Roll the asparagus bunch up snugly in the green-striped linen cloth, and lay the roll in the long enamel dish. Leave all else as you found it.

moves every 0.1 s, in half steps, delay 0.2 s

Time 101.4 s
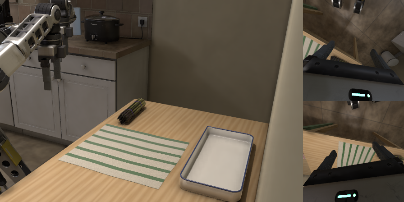C521 R422587493501600500497500600110e400563432 L411583567500600500497500600110e398548635

hold
B505500494
B517500480
B533499463
B547498448
R503502497 L505502496 B554497440
B553497441
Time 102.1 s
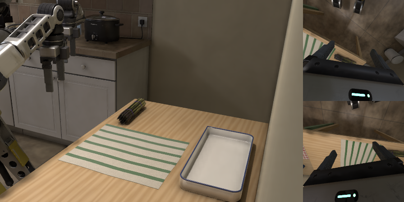C521 R428586486501600500505500600110e401563428 L422583561500600500505500600110e411548631

B545498449
B533499462
L497498503 B516499480
hold
R497498503 L495498504
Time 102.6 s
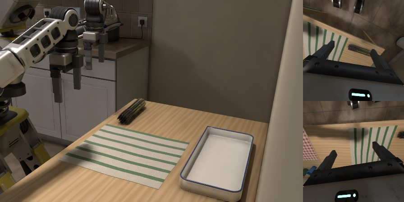C521 R441587467500600500523500597110e404563414 L449583541500600500523500597110e453548612

hold
hold
hold
hold
hold
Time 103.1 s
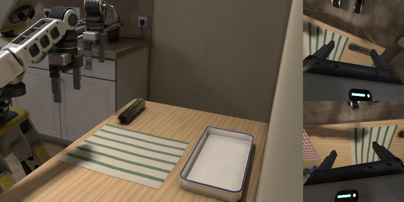C521 R440587467501600500523500597110e403563414 L448583542500600500523500597110e454548611

R497522497500534500500e477482488 L534518514500466500500e487492523
R494546494500570500500e458466480 L570538528500432500500e483500537
R491554492500584500500e458474482 L585550535500416500500e489516537
R491554492500584500500e472498486 L587556535500412500492
R493554492500584500500e481516487 L582564532500410500500
R493554492500584500464e481516487 L577572530499410498480
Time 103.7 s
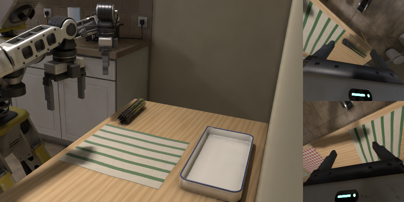C521 R439594466500600499560500580110e397559411 L460590546500600500483500599110e452549617

R491554492500584500500 L570580528499410498500
R491554492500586500460 L558586523500414500497
R491554492500586500466 L544580517500432500500
R491554492500582500468 L532564513501454497500
R491550492500568500500 L517536507501476497500
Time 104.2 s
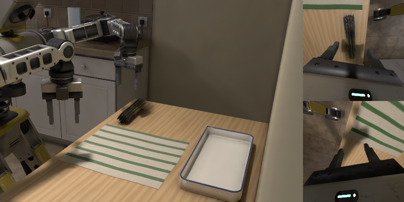C521 R437609464500600500599500514062e393563408 L480610554499600500416499554086e452557621

R494544494500550500500
R497526497500528500500
R497510499
R500500500 L500500500
R500500500500500500500
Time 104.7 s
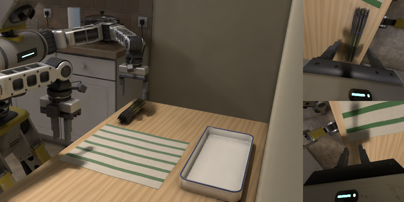C521 R435621462500600500592500461030e390568406 L484618556500600500406500534086e453561621

hold
L500508500
L501544502
L502582506498502501500e501526504
L502586506
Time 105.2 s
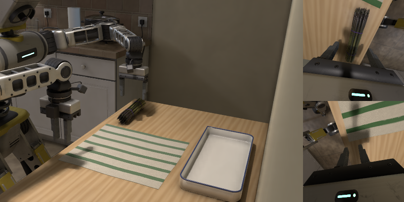C521 R435621462500600500592500460030e390568406 L484620556500600500406500534086e453561621

L501564502500500500484
L499538498
L500520500
hold
hold
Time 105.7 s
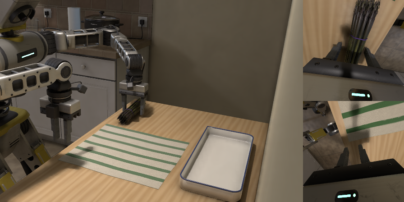C521 R435621462500600500592500460030e390568406 L484637557500600500406500535070e454568620

L500500500500500500460
L500500500500500500460
L500500500500500500460
L500500500500500500490
L500500500500500500490
L500500500500500500490
hold
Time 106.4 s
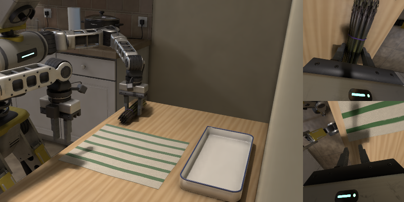C521 R435621462500600500592500460030e390568406 L484637557500600500406500535047e454568621

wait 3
L500454500
L500408494
L496394461
L490412425500502500500e522456444
L486448393500504500500e533466414
L484480373e535482394
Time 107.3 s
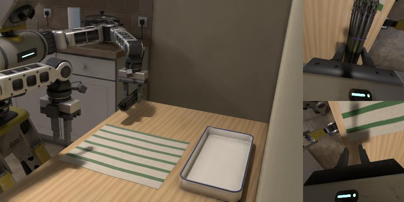C521 R435621463500600500592500460030e390568406 L484621552500600500406500535047e454563619

R500500500 L482498367500504500500e531496381
L484500366e520498376
L484500366e510502375
L482502367497502499500e499504374
L483518369497504499500e488514373
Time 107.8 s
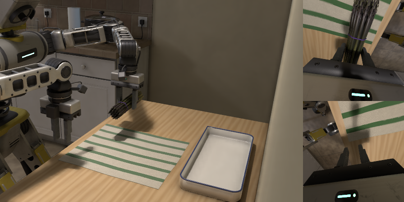C521 R435621462500600500592500460030e390568406 L480616518500600501407499538047e462558591

L485534377e479526378
L489544403e477532398
L492544431e479530429
L497530465497502499500
hold
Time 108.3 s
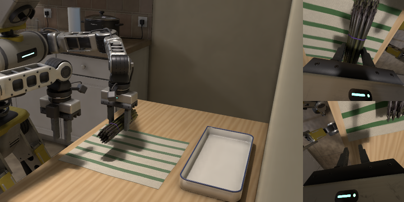C521 R435621462500600500592500460030e390568406 L475623487500600500408500539047e458563559

hold
hold
R501552516 L500530500
R502598531e531530511 L501556502
R500596525 L501556502503500501500
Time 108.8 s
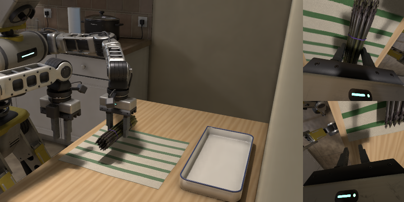C521 R435622463500600500592500460030e390568406 L475627484500600499408501540047e457565554

R501564510 L500536500502500499520
R499532503501500497500 L496516499500500500500
hold
L503502501
hold
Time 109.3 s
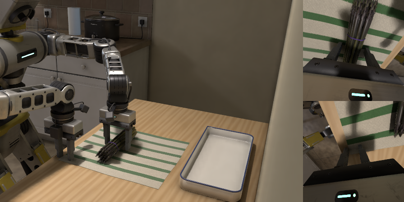C521 R435639467501600500592499460030e394574408 L475637485500600500408500540067e457571553

hold
hold
L501450502e501466504
L497406509
L483410545
L469448586500500500482
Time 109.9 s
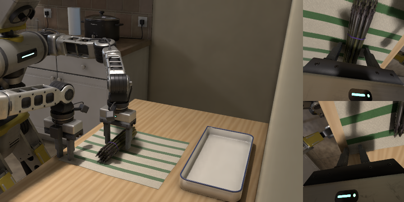C521 R435639467501600500592499460030e394574408 L475634485500600500408500540067e457569554

L465480612
L460500622501500502478e517482623
L457514626
L459524619
L470550583
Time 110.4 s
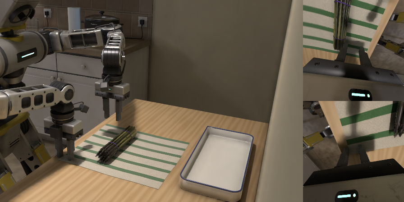C521 R435639467501600500592499460030e394574408 L468621507501600499408501540031e462559579

L483570545
L493554517503500501500
L498520507
hold
hold
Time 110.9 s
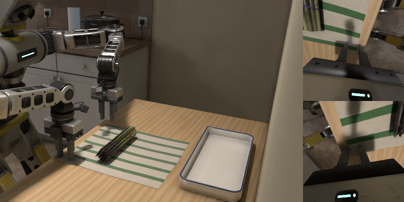C521 R435639467501600500592499460030e394574408 L461632525500600500408500540031e462564596

L500518500
L500536500500502500500
L498536501
L500524500
L500514500
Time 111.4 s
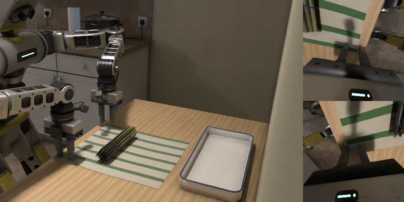C521 R435639467501600500592499460030e394574408 L461636526500600500408500540031e462566596

L500508500
R500504500501500502495 L500506500500500500494
hold
hold
Le500496500
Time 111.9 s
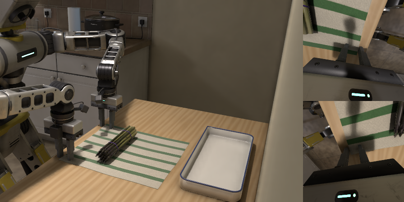C521 R435639467501600500592499460026e394574408 L461639526500600500409500541026e462568596

R501504497500500500490 L502506499501500502490
R501504497500500500490 L502506499501500502490
R503504497500502500492 L504506499500500500492
R505504496501502502492 L506506498500500500492
R503504497501500502495 L504506499500500500495
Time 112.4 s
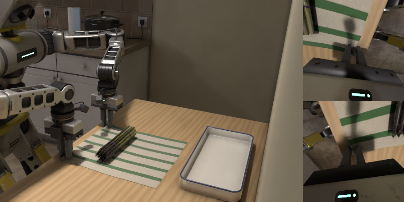C521 R436639467501600500592499460015e394574408 L461639526500600500409500541016e462567595

L504506499
R502504499
hold
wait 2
R516482493 L518484492
R535460484 L537462484
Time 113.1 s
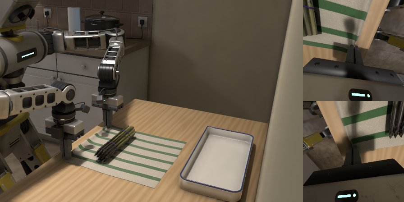C521 R436639467500600500592500460002e395574408 L462639525500600500409500541002e462567595

R546446479 L548446478
R548444478 L551446477
R555452476 L557452475
R563462473 L560462472
R566478470 L566476470e501490458
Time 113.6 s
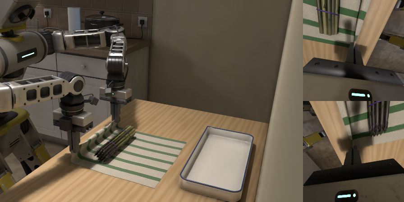C521 R445629463500600500592500460002e396570409 L471630521500600500409500541002e462564592

R568490469 L570490469
R564510471 L567510472
R556528473 L557528475
R536538482 L538538481
R518536492499500498520 L520536489500500500520
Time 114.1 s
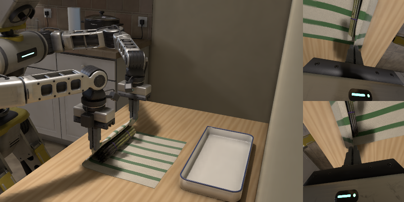C521 R463625455500600500592500460002e404569413 L488625513499600500409499541002e463563580

R511520496 L511522496
R511508496 L511508496
R511500494 L511500494
R511492494 L511492494
R516456497499508496500 L518454498496500501500
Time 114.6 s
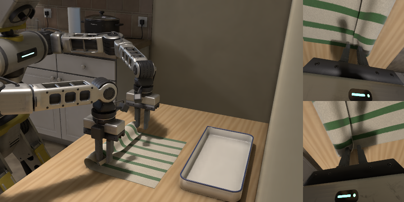C521 R469631452500600500592500460022e407572416 L495631511499600500409499541022e463568574

R520424502496520489515 L527418506489500504500
R515430520493542473500 L535428529464500514500e507486559
R509458539491562459540 L537462549441500526500e508518601
R507478553492572450533e495484497 L539484557436498529500
R506486557499574446535 L534488548445500526500
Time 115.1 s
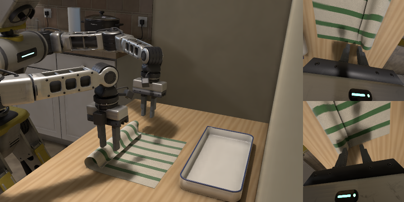C521 R473619453510599497583489446037e407567416 L500619512495599488409500541022e463565578

R504488558507570443500 L519494527467500515500
R503488556512568441500 L508500510
R504490558518564438500 L500500500498500501500
R504494558523560436500
R509508554528556432500
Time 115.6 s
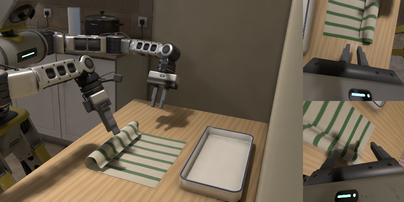C521 R474615468549584478521464409099e410566418 L507616522478585452409500541022e463572593

R513524546531550433500e549540553
R514538537527534447500e542518552
R515542527518520465500e534506546
R509530514509510482500e521498527
R504512505e508502512
